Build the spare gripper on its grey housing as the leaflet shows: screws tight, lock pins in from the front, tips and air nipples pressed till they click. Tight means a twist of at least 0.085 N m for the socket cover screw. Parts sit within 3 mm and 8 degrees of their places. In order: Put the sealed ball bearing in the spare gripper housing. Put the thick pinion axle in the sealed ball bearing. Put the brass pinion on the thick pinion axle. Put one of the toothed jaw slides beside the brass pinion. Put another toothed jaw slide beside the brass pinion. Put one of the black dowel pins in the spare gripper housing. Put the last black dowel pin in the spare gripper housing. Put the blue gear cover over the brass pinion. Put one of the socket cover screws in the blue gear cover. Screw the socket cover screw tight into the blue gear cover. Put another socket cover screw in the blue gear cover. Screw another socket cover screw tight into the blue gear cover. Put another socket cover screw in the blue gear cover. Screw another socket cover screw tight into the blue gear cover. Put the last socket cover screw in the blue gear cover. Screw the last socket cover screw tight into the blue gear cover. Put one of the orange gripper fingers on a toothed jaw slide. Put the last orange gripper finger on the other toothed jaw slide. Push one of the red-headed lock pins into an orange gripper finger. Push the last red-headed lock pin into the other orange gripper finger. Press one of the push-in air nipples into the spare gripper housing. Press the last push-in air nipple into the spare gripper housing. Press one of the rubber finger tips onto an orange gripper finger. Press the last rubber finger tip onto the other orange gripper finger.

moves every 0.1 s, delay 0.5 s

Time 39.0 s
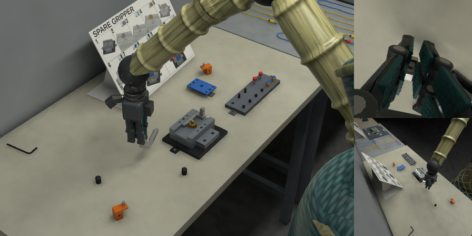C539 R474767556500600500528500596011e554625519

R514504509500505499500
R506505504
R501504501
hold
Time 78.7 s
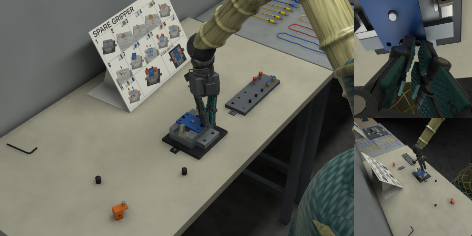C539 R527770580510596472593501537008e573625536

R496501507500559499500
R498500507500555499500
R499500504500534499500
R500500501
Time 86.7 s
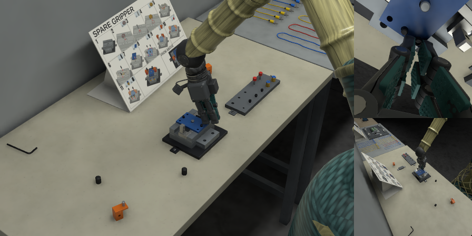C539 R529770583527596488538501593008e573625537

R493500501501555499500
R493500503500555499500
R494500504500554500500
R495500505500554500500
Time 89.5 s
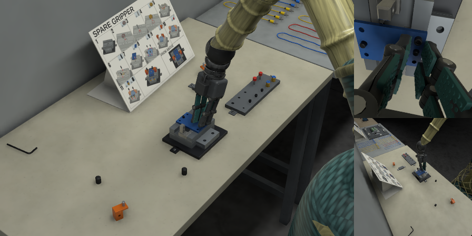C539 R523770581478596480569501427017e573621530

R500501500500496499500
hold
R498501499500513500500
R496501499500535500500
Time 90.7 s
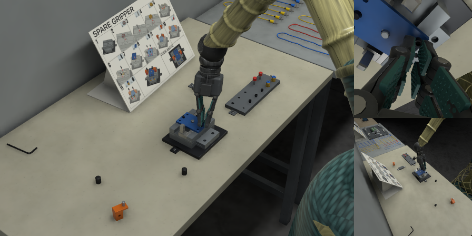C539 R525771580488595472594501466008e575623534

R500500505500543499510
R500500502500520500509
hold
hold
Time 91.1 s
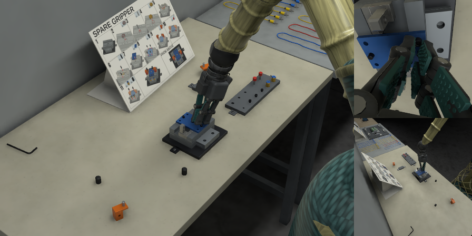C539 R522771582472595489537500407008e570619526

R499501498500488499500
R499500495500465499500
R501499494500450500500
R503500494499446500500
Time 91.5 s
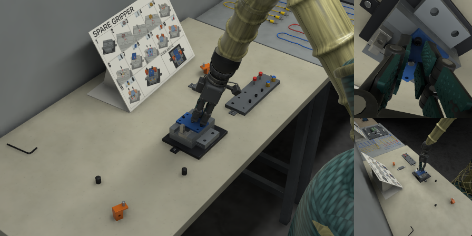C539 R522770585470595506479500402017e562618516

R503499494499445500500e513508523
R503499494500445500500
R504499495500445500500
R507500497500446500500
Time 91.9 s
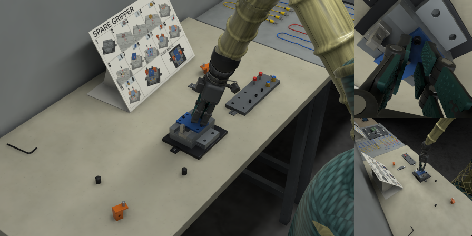C539 R522770584471596502493500400016e565618519

R507501498500446500500
R506501499499446499500
R504501500500458499483
R502501500500480500500
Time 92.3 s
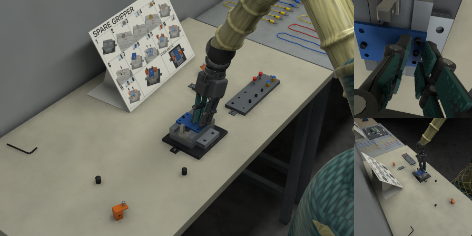C539 R523770581481596478576500435017e572621530

hold
hold
R499500499500514500500
R496500498500536500500
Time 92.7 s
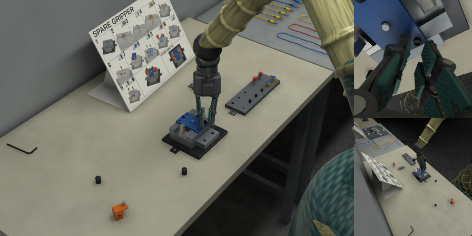C539 R526771580500596471600501502017e574625536

R494500499500550500500
R493500500500555499500
R493500502499556499500
R494500503499556499500
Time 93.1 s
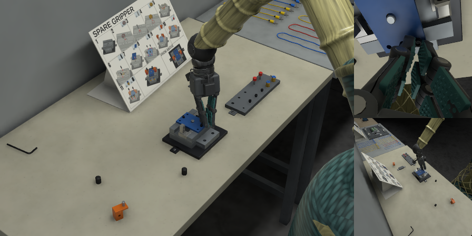C539 R527771581508596472595501531008e573625537

R495500505499556499500
R496500505500555499500
R497500506500555499500
R498500507499555499500
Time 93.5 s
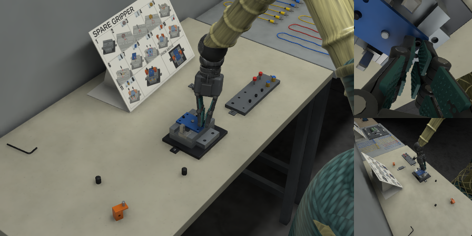C539 R525771581489596473594501466008e574623534

R499500506499543500500
R500500503500520500500
R500500501
R500500500500501500500
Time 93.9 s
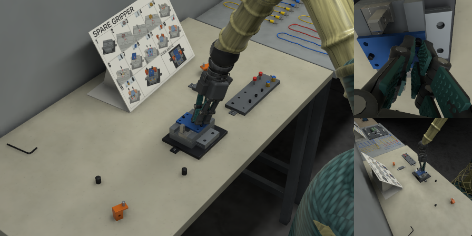C539 R522771583472595489537501407008e571619526

hold
hold
R499500500500500500510
R499500500500500500509
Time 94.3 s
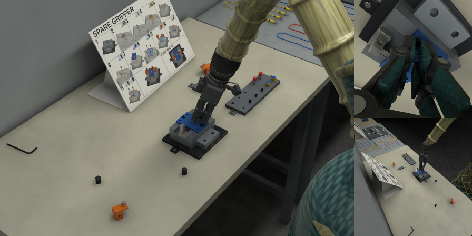C539 R522771585471595506479500402008e563618516

hold
hold
R499500498500488500500e505501506
R499499495500465500500
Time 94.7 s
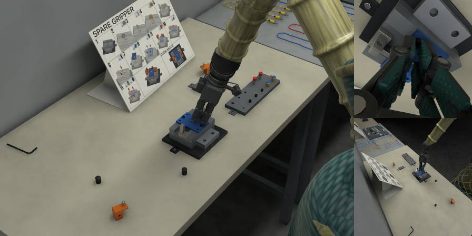C539 R522771585471595506478500402008e562618516

R501499494500450500500
R503500494500446500500
R503500493500446500500
R503499494500446500500
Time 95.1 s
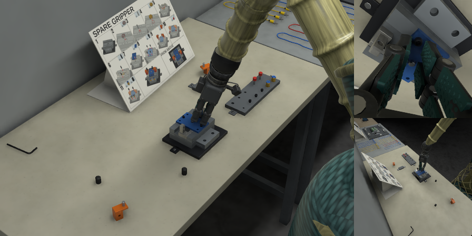C539 R522771585471595506478500402016e562618516

R505499495499445500500
R507500497499446500500
R507501498500446500500
R506501499500446499500
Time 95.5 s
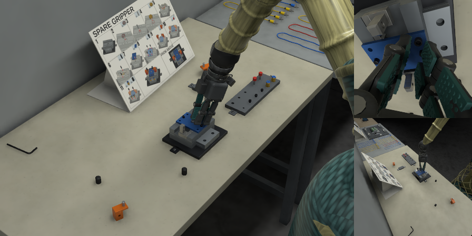C539 R522770582473595488543500410017e570619526

R504500500500459499483
R501501500500481500500
R501501500500495500500
hold
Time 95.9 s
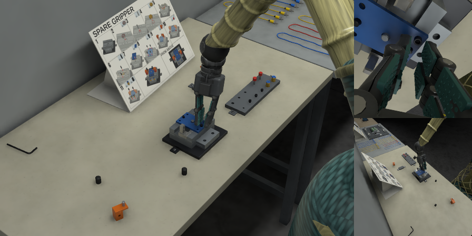C539 R525770580491595472596501472017e575623534

R498501499500514500500
R496501499500536500500
R494501499500550500500
R493501501500555499500
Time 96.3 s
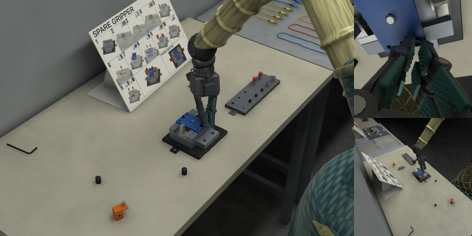C539 R527770580508596472596501529008e574625537

R493501502500556499500
R494501503500555499500e488491480
R495501505499555499500
R496501506499556499500
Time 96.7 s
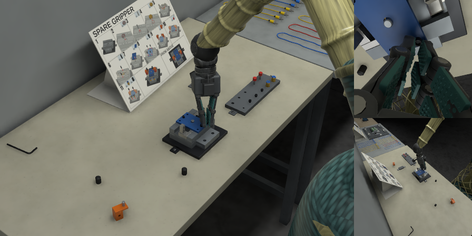C539 R526770580501596470600501506008e575625536

R497501507499556499500
R498501507500555499500
R499501505500543499510
R500500502500520500509
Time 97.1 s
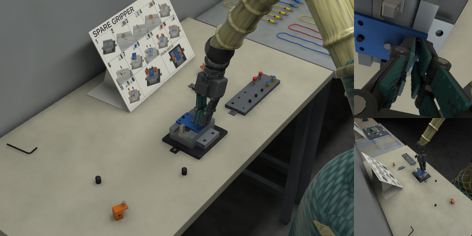C539 R523771581478595479572502430008e573621531

hold
hold
R499501498500488499500
R498500495500465499500
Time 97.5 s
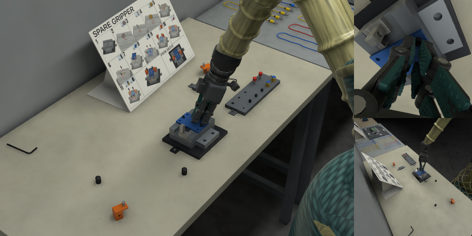C539 R522771584470595501496500400008e565618519

R500500494500450500500
R503500494500446500500
R503499494499445500500
R503499494499445500500e509509521
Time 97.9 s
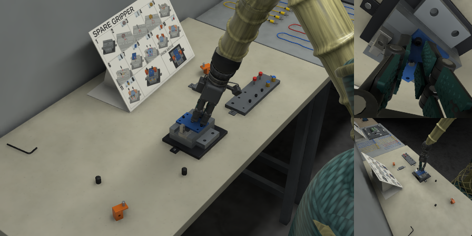C539 R522770585470595506478500402017e562618516

R505499495500446500500e505510516
R507500497500446500500e504509514
R507501498500445500500
R507501499500446500500
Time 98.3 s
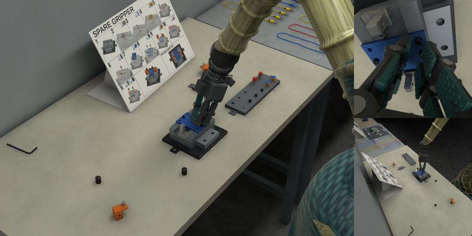C539 R522771582473596488543500410017e570619526

R505501500500458499483
R502500500500481499500
hold
hold
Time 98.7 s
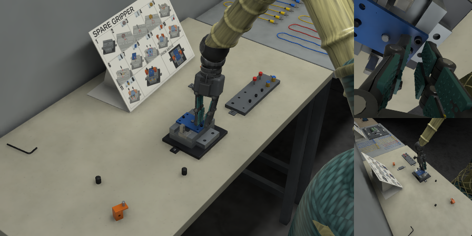C539 R525770580491596472596501471017e574623533

R498500499500513500500
R496500499500535500500
R494500500500550500500
R493500501500555500500
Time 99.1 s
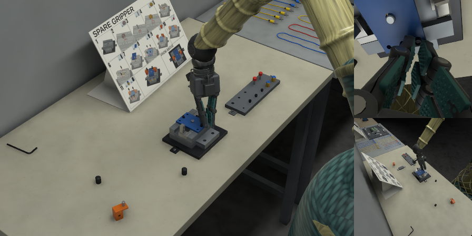C539 R527771580508596472595500530008e573625536

R493500503500556499500
R494500504499555499500
R495500505499555499500
R496500506500555499500
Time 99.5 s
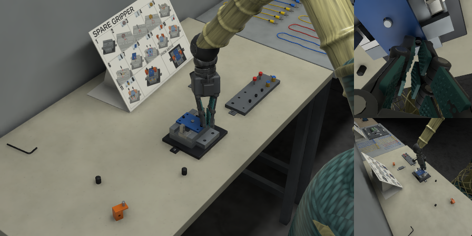C539 R526771580504596471599501515008e574624536

R497500506500555499500
R499500507500555499500
R500500506499543499500
R500500502500520499500
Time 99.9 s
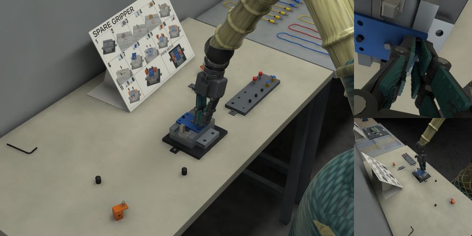C539 R523771581478595479572501430008e573621531

hold
R500500500500500500500
hold
R500500500500500500510
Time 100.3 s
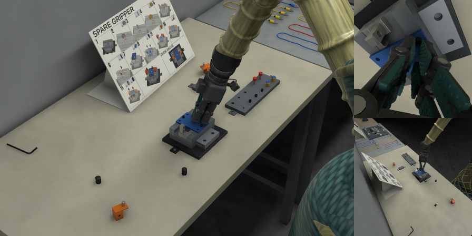C539 R522771584470595501496500400008e566618520

R500500500500500500509
hold
hold
R499500497500487500500
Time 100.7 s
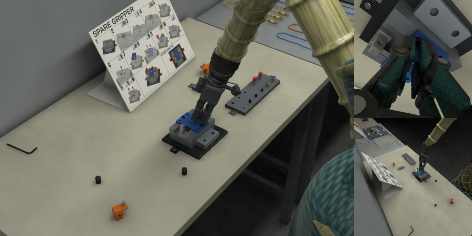C539 R522771585471596507478500402008e561618515

R499500495500465500500
R501499494500450500500e524503528
R502500494499446500500e520506527
R502499493499446500500e515508524
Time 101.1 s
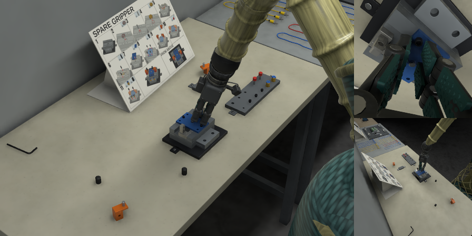C539 R522771585471596506478500402016e562618515

R504499494500445500500e511509521
R505500495500445500500e507509518
R507500497499445500500e503510516
R507501498499446500500e501510513
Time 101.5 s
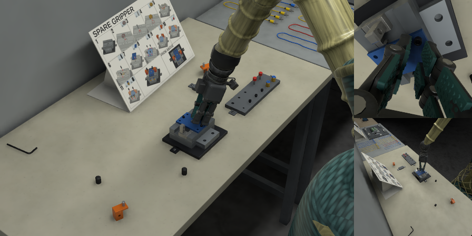C539 R522771583471596494523501403017e568618523

R506501499500446500500e499509510
R505501500500459500483e498506506
R502501500500481499500e498503502
hold
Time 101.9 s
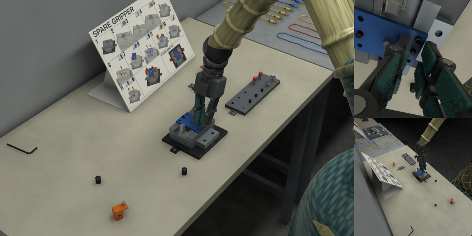C539 R524770581483596476582501443017e573622532

hold
hold
hold
R498501499500513500500
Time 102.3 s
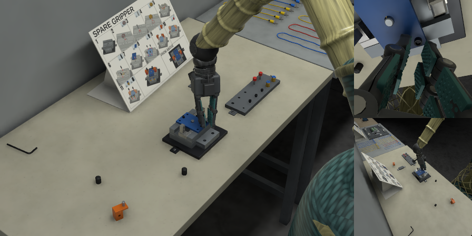C539 R527771581507596471597501526017e574625537

R496501499500535500500
R494501499500550500500
R493501501500555500500
R493501502500556499500
R494501504499556499500
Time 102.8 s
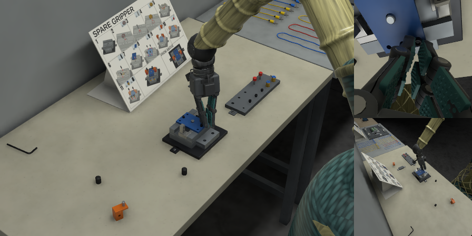C539 R527771580509596472595500530008e573625537

R495501505499556499500
R496501506500556499500
R497501506500556499500
R498500507499556499500
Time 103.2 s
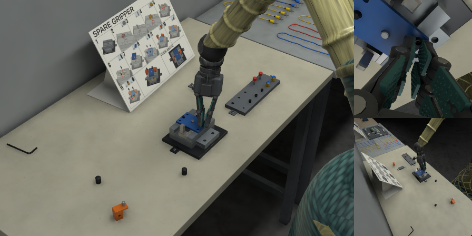C539 R525771580488595473594502466008e574623534

R500500506499543500510
R500500503500521500509
hold
hold
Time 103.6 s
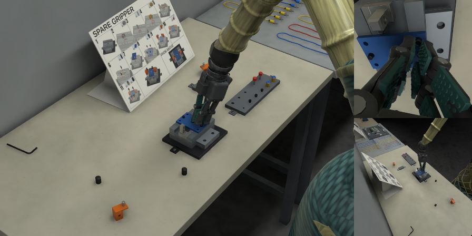C539 R522771582472595489538501407008e571619526

R500501498500488500500
R499500495500466500500
R500500494500450500500e520504525
R502500493500446500500e516506524
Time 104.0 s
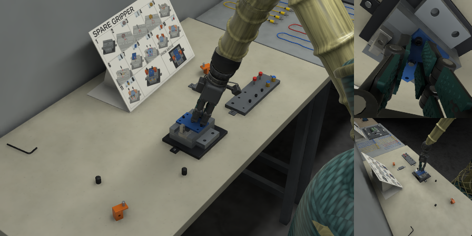C539 R522771585470595506479500402017e563618516

R503499493500446500500e514508524
R504499494500445500500e511509522
R505500496499446499500e507510518
R506500498499446499500e504510515
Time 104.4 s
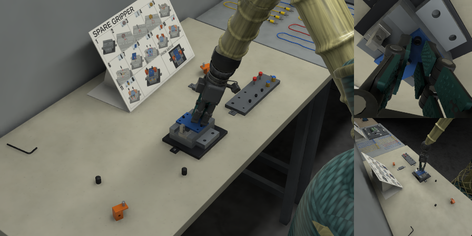C539 R522770584470595499503500400016e567618521

R506500498500446500500e501509512
R507501498500446500500
R505501500500458500483
R502501500500481499500
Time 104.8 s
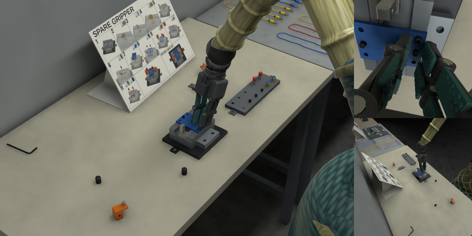C539 R523770581480596478576501435017e573621530

R501502499500496499500
hold
R499501499500512500500
R496501498500533500500
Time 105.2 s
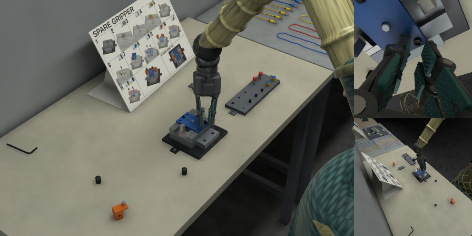C539 R526771580500596471600501502017e574625536

R494501499500547500500
R494501500500551500500
R494501501500551499500
R494501503499552499500
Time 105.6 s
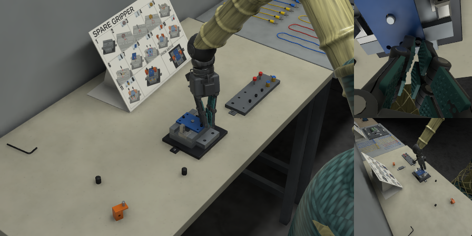C539 R527771581509596472595500531008e573625537

R494501504499552499500
R495501505499552499500
R496501505500551499500
R498501506500551500500
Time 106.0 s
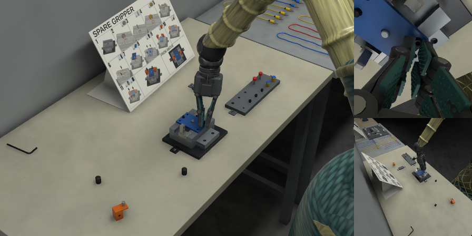C539 R525771580493596471598501480008e574623535

R499501505500540500500
R499501503499519500500
hold
R499501500500502500500
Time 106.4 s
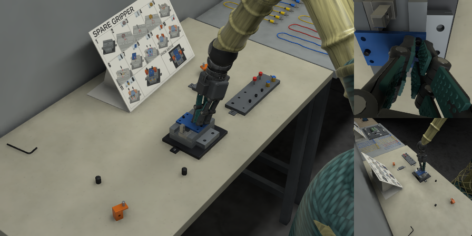C539 R523771582474595485549500413008e571620528

hold
hold
R499501500500500500510
R499501500500500500509
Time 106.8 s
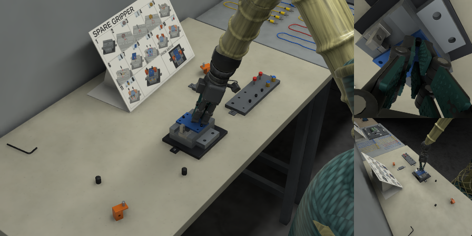C539 R522771584470595501498500400008e566618520

hold
hold
R500501498500491501500
R500500496500472501500
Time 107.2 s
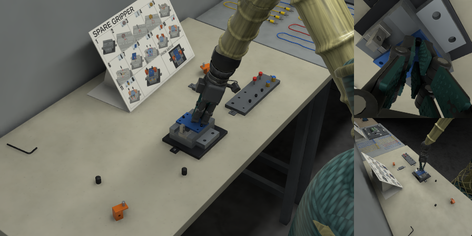C539 R522771584470596501496500400008e565618519

R501500495500459500500
R502500495500456500500
R503500495500455500500
R503501495500455500500
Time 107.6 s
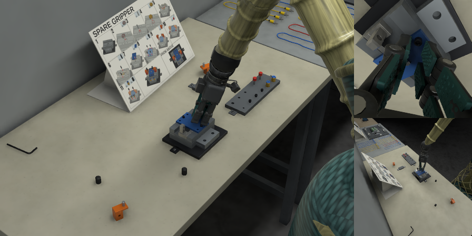C539 R522771584471596501497500400017e565618519

R503501498500466500483
R502500499499484500500
R500500499
R500500499500500500500
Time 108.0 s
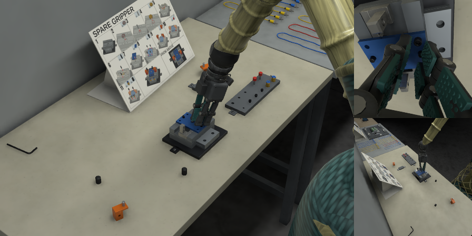C539 R522771582474595486549500413017e572619527

R498500500500513500500
R496500502500537500500e490494485
R495500504500552499500e485492478
R496500506500557499500e482493474
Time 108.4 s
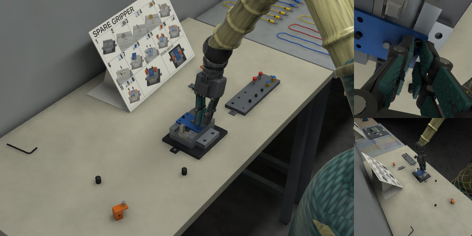C539 R524771581483595475584501446008e574622533

R497500505499544499500
R499500503499522500500
hold
hold
